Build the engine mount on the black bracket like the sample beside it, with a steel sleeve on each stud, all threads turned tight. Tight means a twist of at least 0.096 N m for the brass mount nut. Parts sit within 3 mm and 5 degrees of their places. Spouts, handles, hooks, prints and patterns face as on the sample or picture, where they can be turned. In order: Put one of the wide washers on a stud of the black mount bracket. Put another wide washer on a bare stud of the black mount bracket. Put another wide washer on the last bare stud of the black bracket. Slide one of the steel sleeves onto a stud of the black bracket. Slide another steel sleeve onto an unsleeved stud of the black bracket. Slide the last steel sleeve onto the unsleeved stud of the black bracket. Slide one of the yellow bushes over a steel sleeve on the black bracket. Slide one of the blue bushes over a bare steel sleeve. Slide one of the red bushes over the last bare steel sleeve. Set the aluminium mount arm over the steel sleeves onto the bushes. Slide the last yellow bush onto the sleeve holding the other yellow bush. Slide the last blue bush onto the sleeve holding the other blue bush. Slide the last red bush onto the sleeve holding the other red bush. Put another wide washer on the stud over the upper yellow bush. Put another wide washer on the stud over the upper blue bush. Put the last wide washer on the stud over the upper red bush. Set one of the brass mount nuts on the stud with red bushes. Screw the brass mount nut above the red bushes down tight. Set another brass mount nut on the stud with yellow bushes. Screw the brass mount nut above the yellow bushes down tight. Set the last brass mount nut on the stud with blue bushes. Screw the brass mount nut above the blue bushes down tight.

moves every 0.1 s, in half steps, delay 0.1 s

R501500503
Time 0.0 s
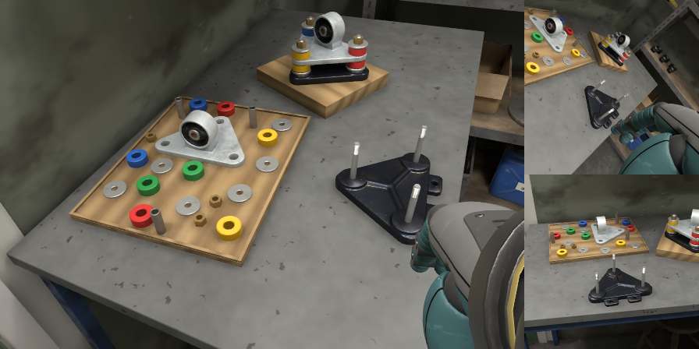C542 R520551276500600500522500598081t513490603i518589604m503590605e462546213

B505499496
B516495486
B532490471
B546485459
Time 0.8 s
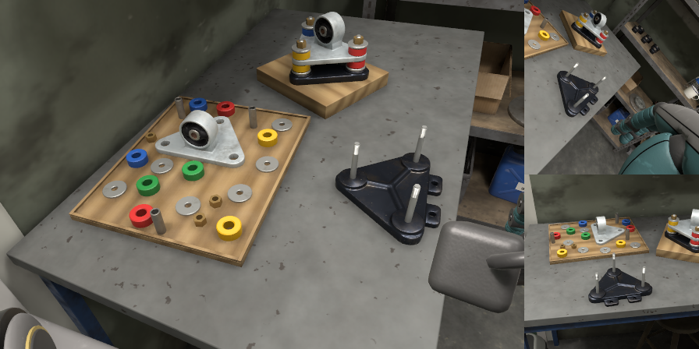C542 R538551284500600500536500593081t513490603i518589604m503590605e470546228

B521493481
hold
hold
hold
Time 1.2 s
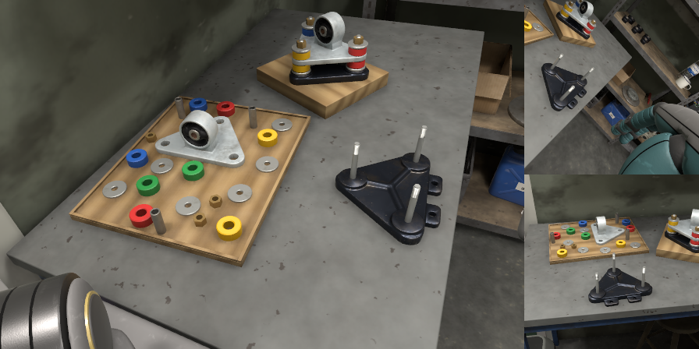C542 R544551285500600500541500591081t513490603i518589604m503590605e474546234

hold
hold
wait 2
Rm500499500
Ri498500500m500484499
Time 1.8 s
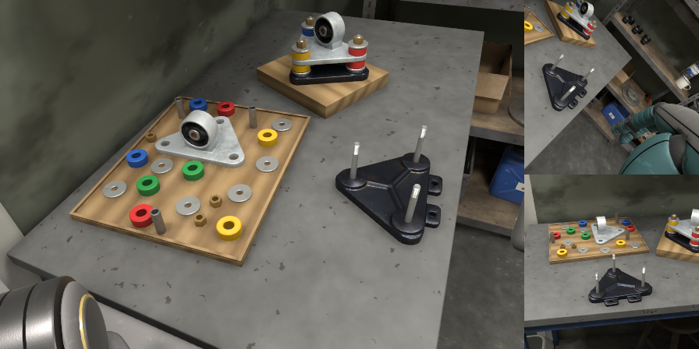C542 R543551284500600500541500591081t513490603i518589604m503590605e474546234

Ri496500500m500463488
Ri496500500m501452468
Ri497500500m502462463
Rm502482471
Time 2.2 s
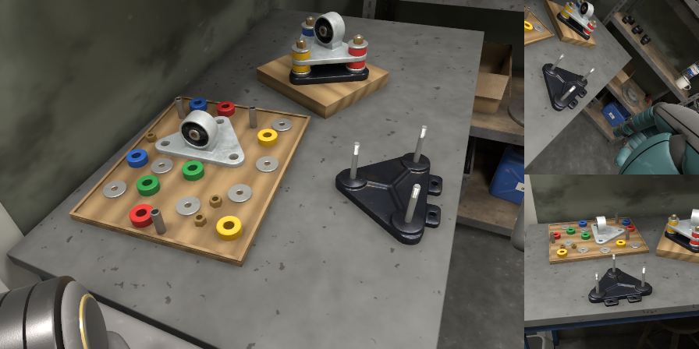C542 R543551284500600500541500591066t513490603i514589604m504547587e474546234

hold
Rm500498494
Rm500500496
R499498504
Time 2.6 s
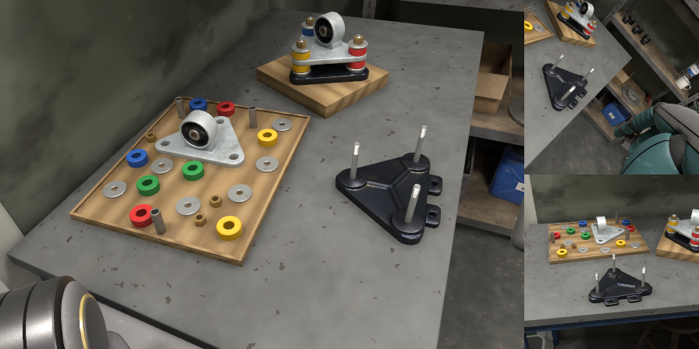C542 R543551284500600500541500591061t513489603i513589604m505536565e474546234

R494494515498498499500
R484484535497494501500m500500499
R468476561496492499500e495466518
R453470587492488502500e488450528
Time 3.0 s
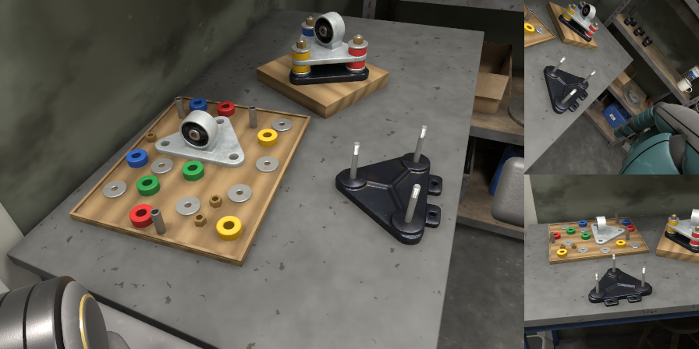C542 R541550287500600499539501592061t513489603i513589604m505537563e474545234

R435468610487484501500e483438539
R417460622487480498500e473430547
R398440624491476484500e442422550
R382430628494470474500e411416556
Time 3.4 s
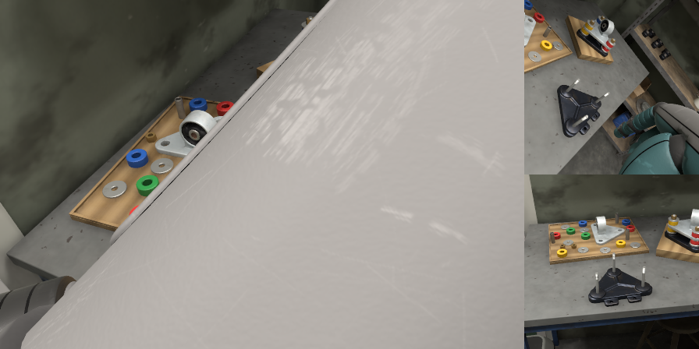C542 R530543305501600492530507595061t513489603i513589604m505537562e472535241

R372444642493464468500e397414573
R370486666487460477500e400420597
R381544682482460490500e415428618
R396602685479462505500e438440637
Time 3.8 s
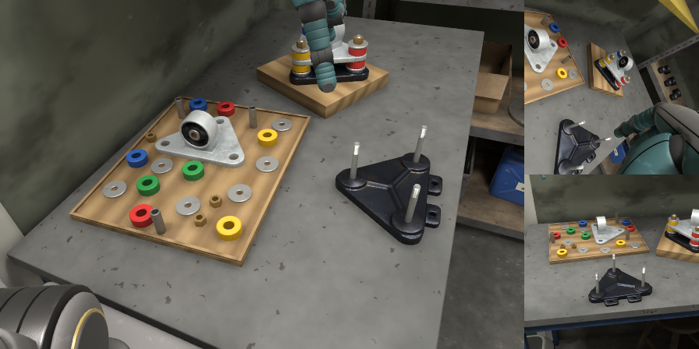C542 R508535330520597488511510599061t513489603i513589604m505537562e455520252

R413650673478466521500e467454644
R434674646484472530500e494470641
R453676618490480537500e515484627
R468668590500488539500e535496609
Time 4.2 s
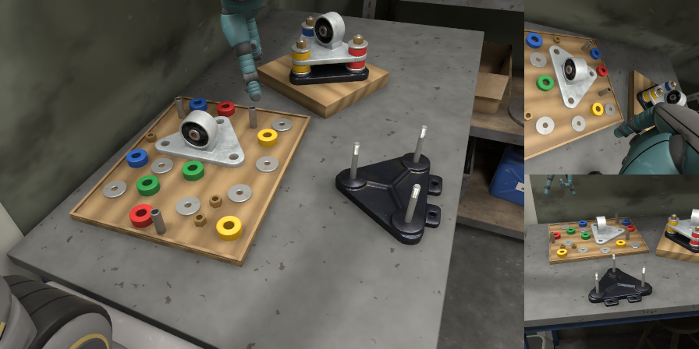C542 R492560359512597479489522597061t513489603i513589604m505537562e448511277

R474658570505494542500
R476642554511500544500
R475624544512504542500e571514556
R479602534515510539500e571518538
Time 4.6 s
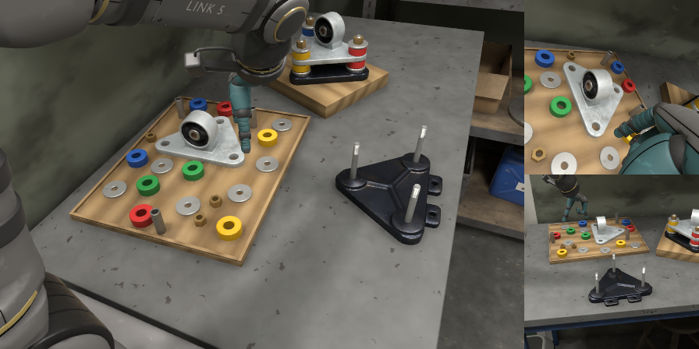C542 R486588371488597481481517597061t513489603i513589604m505537562e455511295

R484578528517512536500e570518521
R485558521517514531500e560518512
R488540518515512525500e550516505
R491526513509510518500e538512501
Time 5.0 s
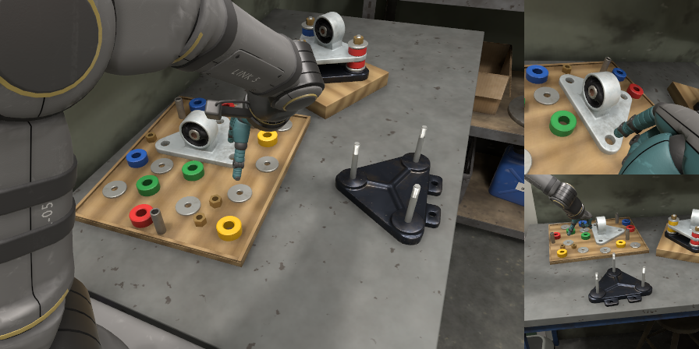C542 R482601376466594491486505599061t513489603i513589604m505537562e467514300

R496514509507506512500e524510500
hold
hold
R500500500
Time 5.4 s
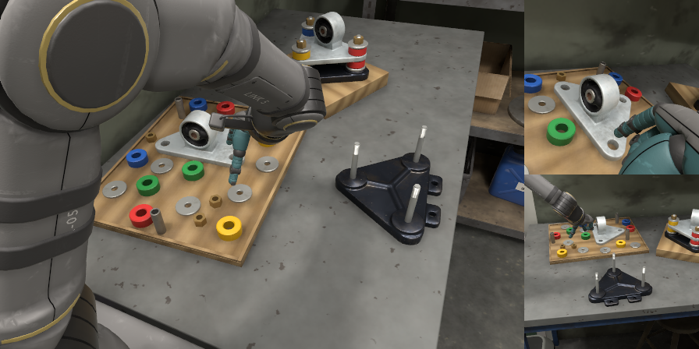C542 R481604378460591496489500599061t513489603i513589604m505537562e472516300

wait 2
R500502500t500501500i500499500
R501504498t500507501i499493501
R501510498t500510499i499489496
R504514498t500513494i500485489
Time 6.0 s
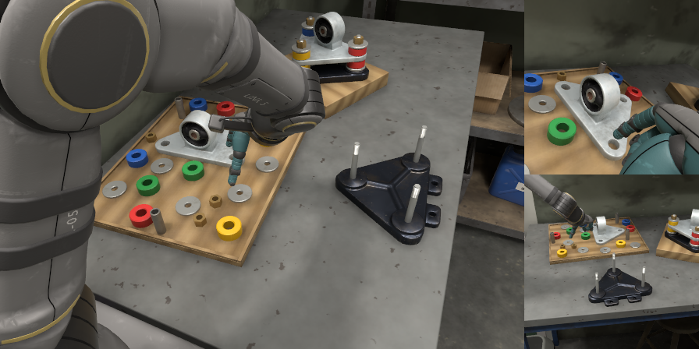C542 R481605378460591496489500599055t513493604i513585605m505537562e472516300

R505520496t500513487i500488487
R506524495500502500500t500511494i500495499
R505530493t500515497i501488499m500500498
R505532493t499501497i500499497m500499500
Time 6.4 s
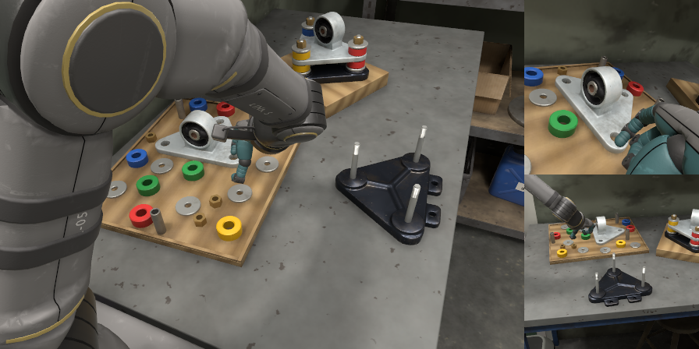C542 R482608377460591496490500599033t513508595i512571596m505537562e474517301

R503532495t500502499i501496498m500500499
R502532497t501511497i502490497m500500498
R500530500t500497497i500503498m500500501
R500530500t500502500i500498498m500500501
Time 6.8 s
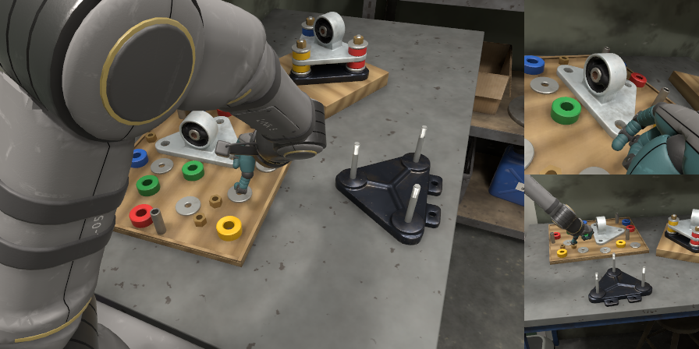C542 R482614376460591496490500599020t513516594i514561594m505537561e478519302

R502526501t499491498i498509499m500500502
R502522501
R502514501i499505499
R500508500
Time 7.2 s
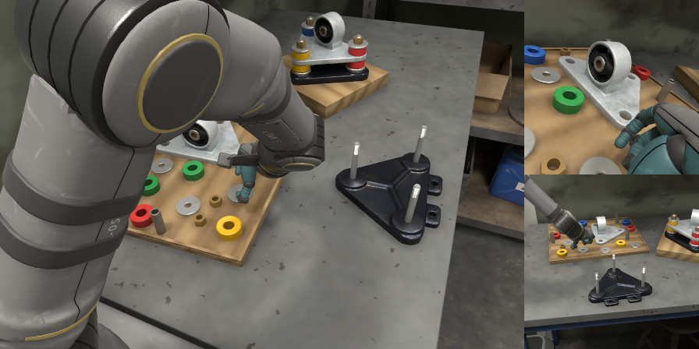C542 R482619376460591496490500600030t512510592i513568592m505536562e481521303

R500504500
hold
hold
hold
R502514501
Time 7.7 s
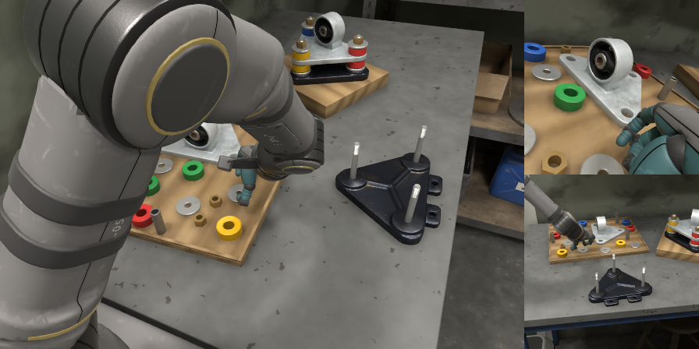C542 R482619376460591496490500599032t513509591i513570591m505537562e482522303

R502528501
R502530501
hold
R500506500
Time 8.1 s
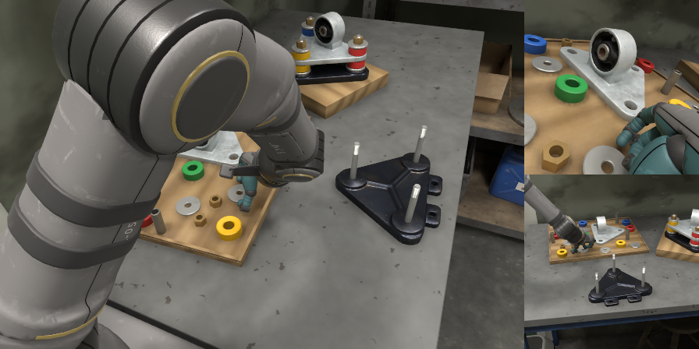C542 R482623376460591496490500599032t512509591i513570591m505537562e484524304

hold
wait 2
Rt500502499i500497500
Rt501505499i501495500
hold
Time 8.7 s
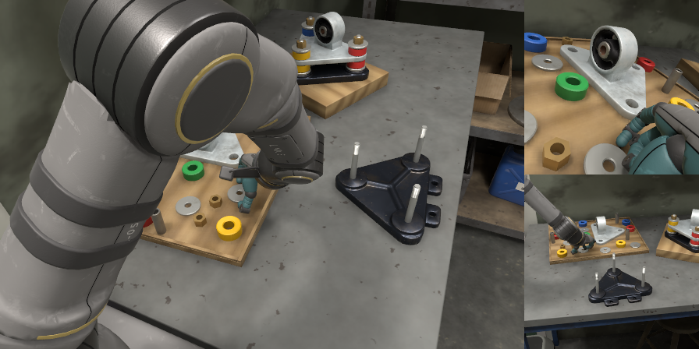C542 R482624376460591496490500599031t513510591i513568591m505537562e485524305

Rt501504500i501495500
Rt500504500i500495500
Ri500495500
Rt500500499i500499500
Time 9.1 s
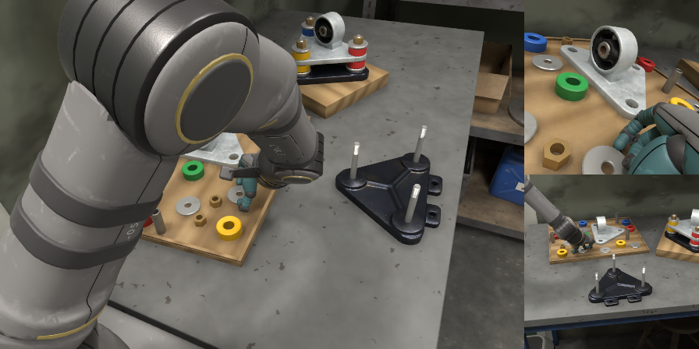C542 R482624376460591496490500599024t513514591i513564592m505537562e485524305

R500502500t500503499i501496499m500500498
R500504500m500500497
Rt500504500
R500504500t499505499i500495498m500500497
Rm500500497
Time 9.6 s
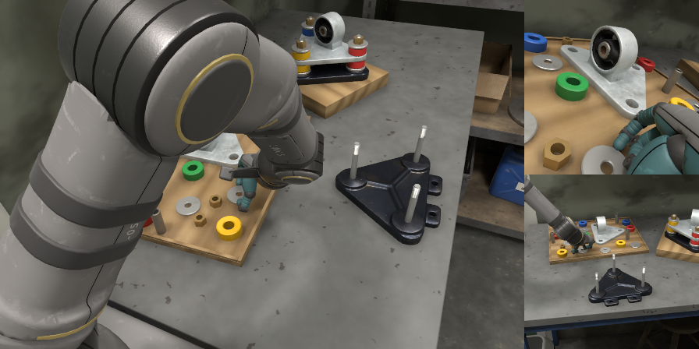C542 R482624376460591496490500599024t514514591i514564592m505537560e485524305

Rt499506499i500494498
R500504500i501493498m500500497
hold
Rt499507499i501491498m500500497
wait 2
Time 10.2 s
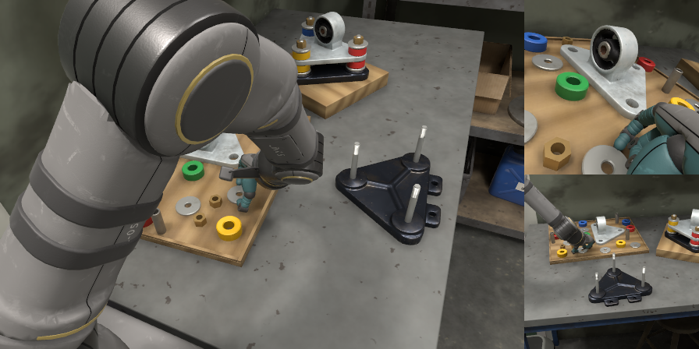C542 R482624376460591496490500599024t514514591i513564591m505537554e485524305

R500498500m500501499
R503488499
R512472496499502502500
R527460492500506500500t499505498i501494498m500501499
R550456483500512500500t500503499i501496499
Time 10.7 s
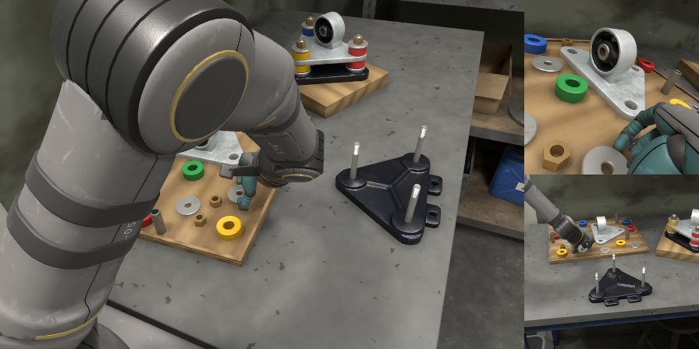C542 R482622376460591496490500600024t513514591i513563592m505538553e484523304

R573460477500516500500m500500501
R598462470500522500500
R612460467500524500500
R618460465500526500500
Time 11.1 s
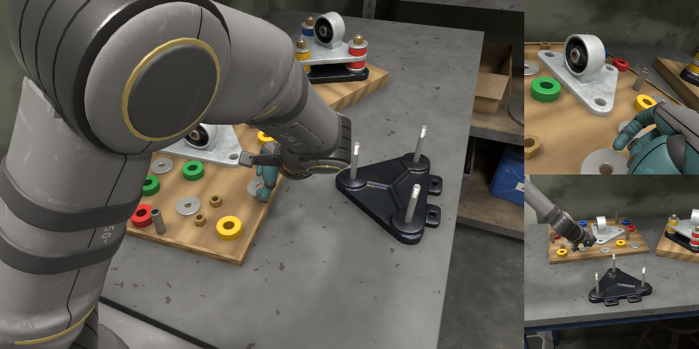C542 R494615373459591499499500600024t513514591i514563592m505538554e481521301

R620458463500526500500
R620460463500526500500
R620458463500528500500
R618460465500528500500
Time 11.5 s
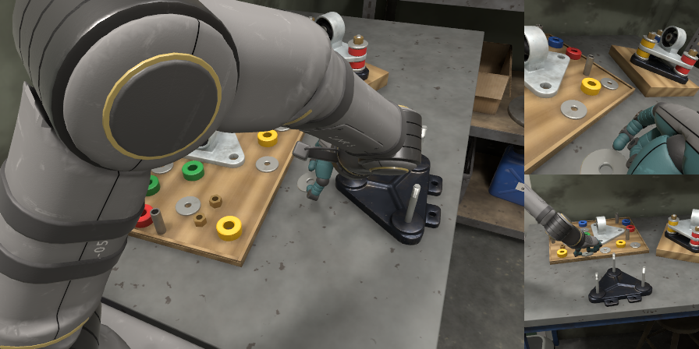C542 R514608367460591506515500599024t513514591i514563592m505538554e483521297

R616460465500526500500
R609462468500524500500
R599466468500522500500
R583476474500520500500
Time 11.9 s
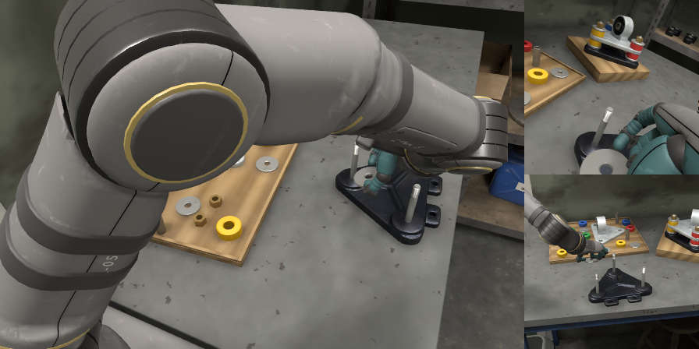C542 R535601361461591512530500595024t513514591i514563592m505538554e487523296

R567488480500516500500
R544502489
R526512494500506500500
hold
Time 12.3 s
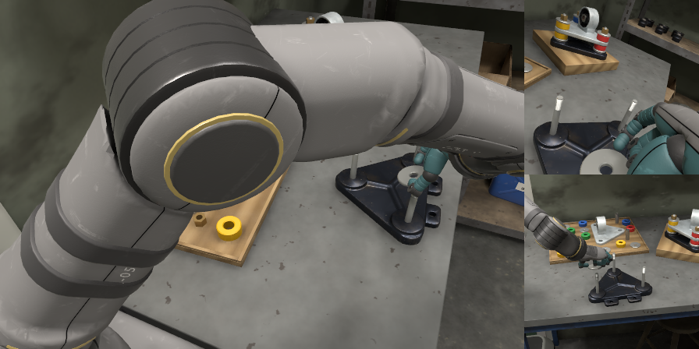C542 R548598357462591516540500592024t513514591i514563592m505538554e491527295

hold
hold
hold
R501504503504500508500
R501508503509500518500
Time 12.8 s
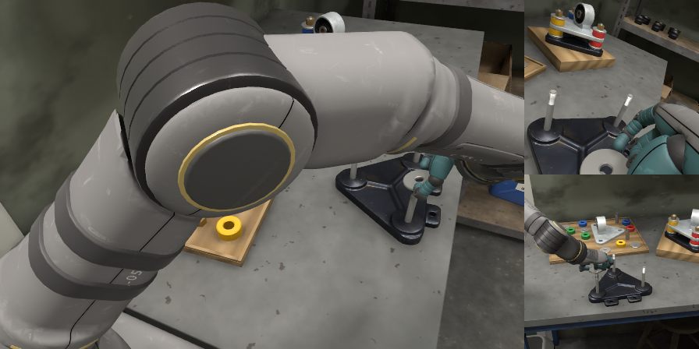C542 R549599357462591517541500591024t513514591i514563592m505538554e492527295

R501510503
R502508501505500511500
R499508502
R499508502
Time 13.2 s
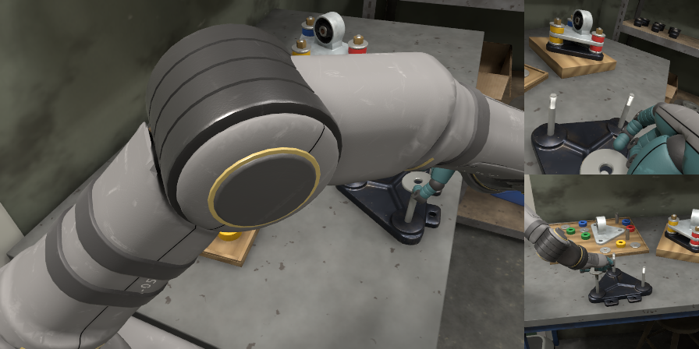C542 R549601357455587520541500591024t513514591i514563592m505538554e495530295

R500508500
R500508500
R500510500
R500514500
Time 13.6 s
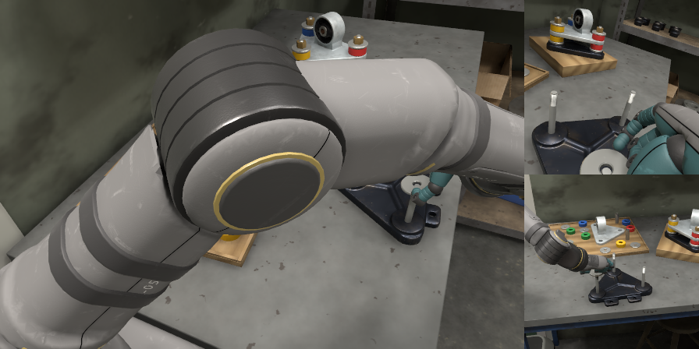C542 R549602357454587520541500591024t513514591i514563592m505538554e496531295

R501522503
R499532502
R499544502
R500554500
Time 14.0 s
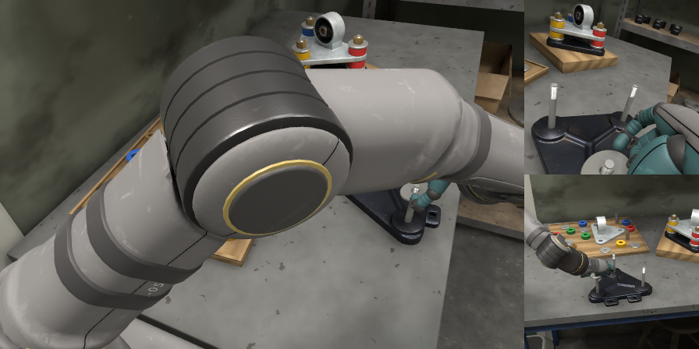C542 R549606357455587520541500591024t513514591i514563592m505538554e497532295

R500558500
R500558500
R500546500
R500532500
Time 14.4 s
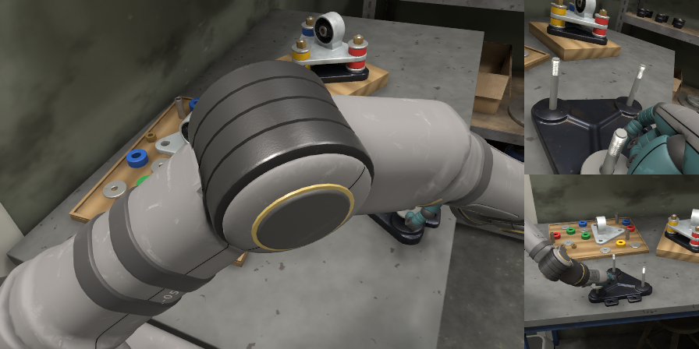C542 R549615357454587520541500591024t513514591i514563592m505538554e500536295

R500518500
R500510500
hold
Rt500504499i500497499
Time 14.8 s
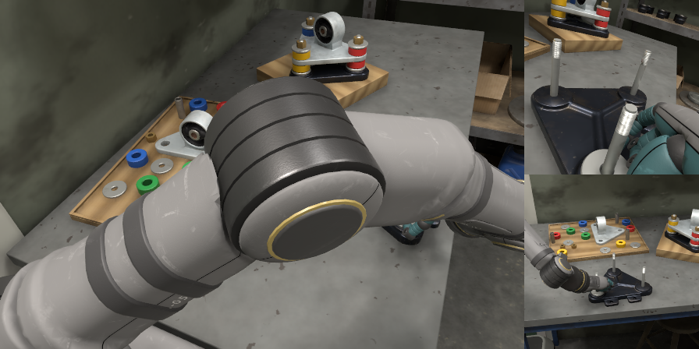C542 R549620357454587520541500591022t513515590i514561591m505538554e502538296

Rt500504499i500496499
Rt500503500i500496501m500499508
Rt501503501
Rt501503501i500496501
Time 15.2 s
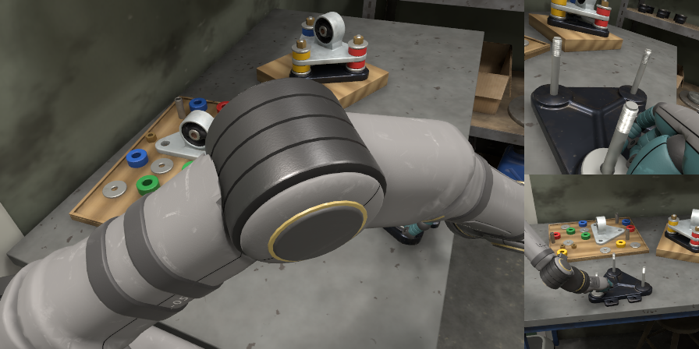C542 R549620357455587520541500591015t513519590i514557590m505537555e502538296

Rt501503500i501495500
Rt500497500i499506500
Rt499490500i499513500
Rt498488501i498516500
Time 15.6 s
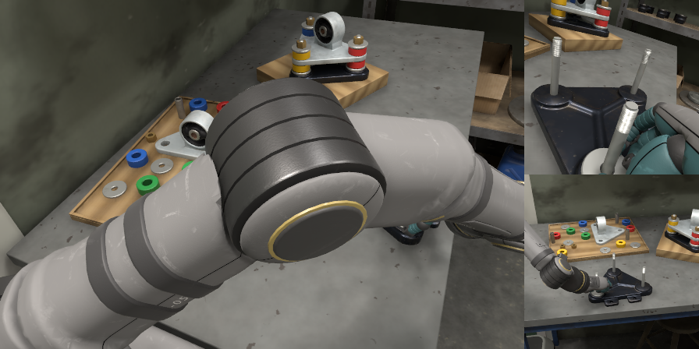C542 R549620357455587520541500591011t514522590i515554591m505537562e502538296

Rt499490501
hold
hold
hold
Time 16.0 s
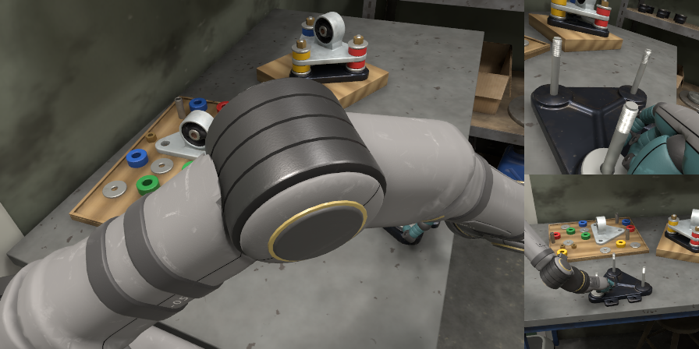C542 R549620357455587520541500591031t513510591i513569592m505537562e502538296

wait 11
R500490500
R499482502
R499464502
R498450503
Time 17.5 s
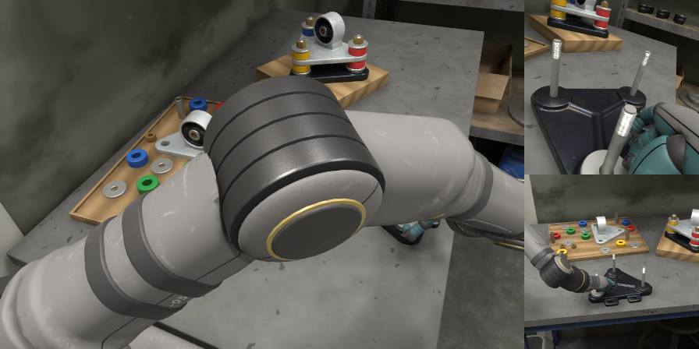C542 R549619357455587520541500591032t513509591i513569591m505537562e502538296

R496428502
R489416509
R462424527498498499500
R433444549499494497500
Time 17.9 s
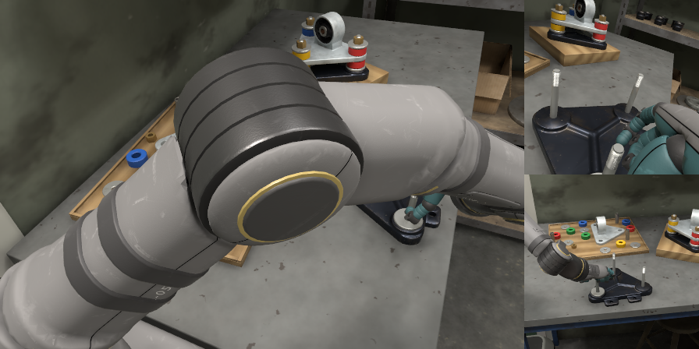C542 R548608357455587520541500591032t513509591i513569591m505537562e497533295

R409468566498492496500
R400482572499492494500
R396496574498492496500
R396510574499492494500
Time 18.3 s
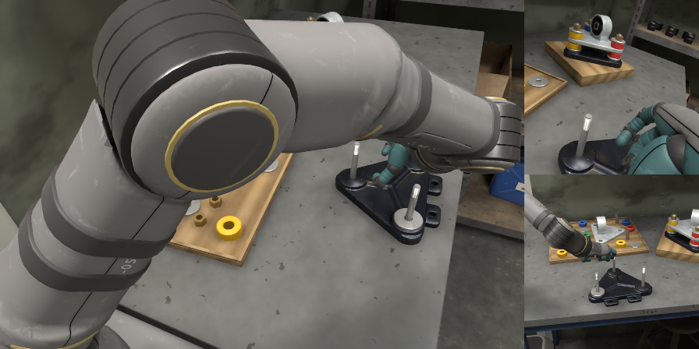C542 R535601367456588518538500593032t513509591i513569591m505537562e488525297

R399526574498494496500
R403540572499494494500
R404548570498494496500
R406550567498492496500
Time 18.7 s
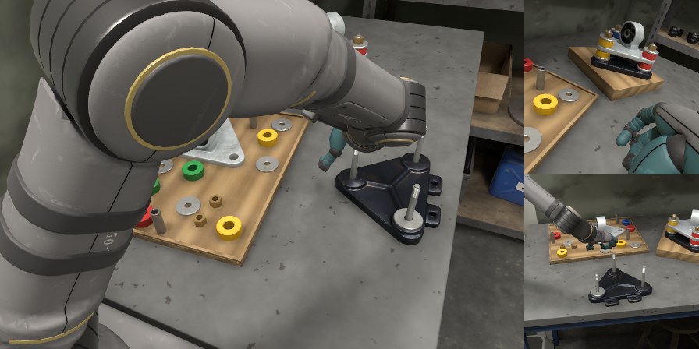C542 R517604380458589515534500594032t513509591i513570591m505537562e483522301

R411546563498494496500
R421544555499494494500
R438540545
R453536533499496497500
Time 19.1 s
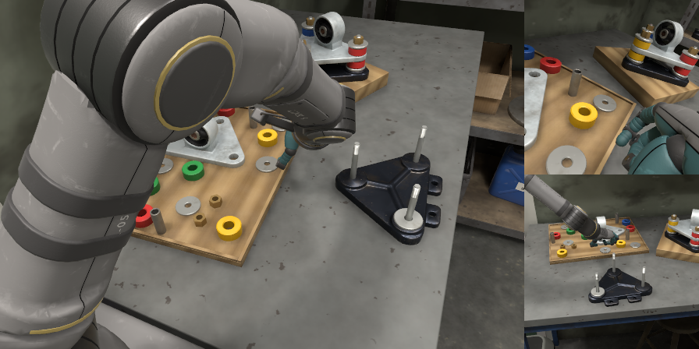C542 R501613391460591512530500595032t513509591i513570591m505537562e482523306

R471530521
R484524513
R494514505
hold
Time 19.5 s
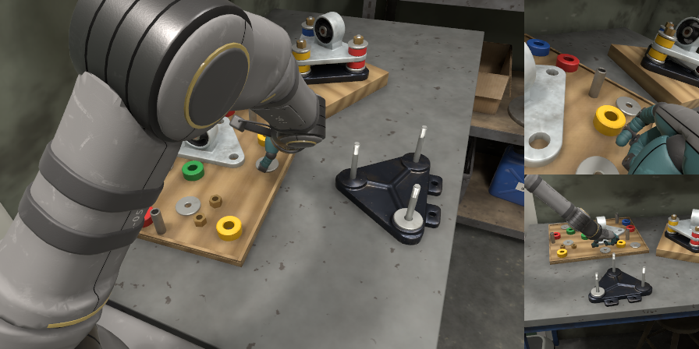C542 R494619395461591511528500596032t513509591i513570591m505537562e484526310

hold
hold
R500514500
R500528500
R500530500
